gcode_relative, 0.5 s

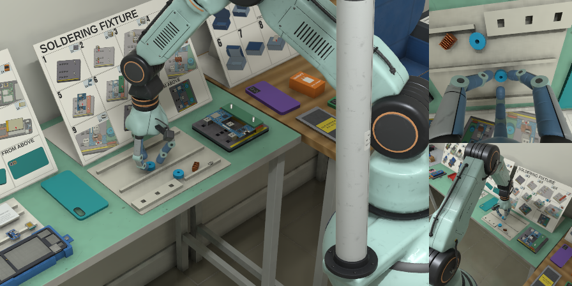R 497 186 832, -1 0 -100, 58 82 -1, 30, tips 0 -23 147, 20 11 146, -20 12 147. Base. Camera -574 972 1841, 59 -55 -59, -68 -74 1

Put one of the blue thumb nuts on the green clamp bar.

G91 G1 X-0.5 Y-0.5 Z-9.9 A0.0 B0.0 C0.0 S28.2
M100 (thumb) 0.0 1.8 -0.4
M100 (index) -2.1 -1.0 0.5
M100 (middle) 2.4 -1.5 0.0
